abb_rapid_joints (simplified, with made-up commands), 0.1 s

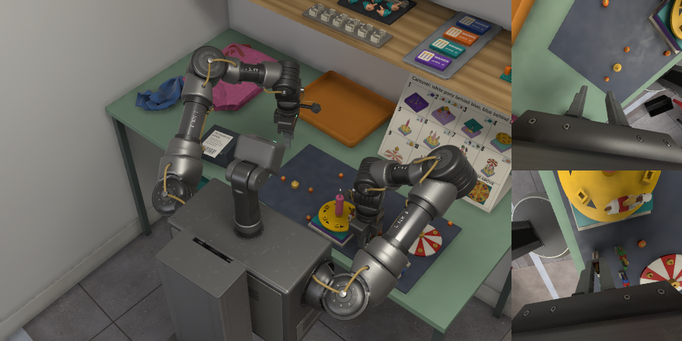R joints 115 11 -122 122 -55 8 -70, 424 -110 61, 0 0 -100, 100 -8 0, 11. L joints 122 26 -128 92 -66 28 -95, 571 264 158, 0 0 -100, -92 -39 0, 34. Torso joints 626. Base. Camera -653 -635 1566, 53 46 -71, 61 -79 -5
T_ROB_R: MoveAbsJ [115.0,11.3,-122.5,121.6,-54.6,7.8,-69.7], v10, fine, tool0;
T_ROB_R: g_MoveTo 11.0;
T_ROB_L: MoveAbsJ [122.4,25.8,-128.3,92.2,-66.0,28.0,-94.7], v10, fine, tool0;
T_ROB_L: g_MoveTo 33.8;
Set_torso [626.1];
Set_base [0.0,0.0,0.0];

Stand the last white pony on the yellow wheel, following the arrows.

T_ROB_R: MoveAbsJ [118.4,10.9,-119.8,121.8,-55.6,12.0,-67.3], v150, fine, tool0;
T_ROB_R: g_MoveTo 7.0;
T_ROB_L: MoveAbsJ [122.4,25.9,-128.2,92.3,-66.0,27.9,-94.7], v10, fine, tool0;
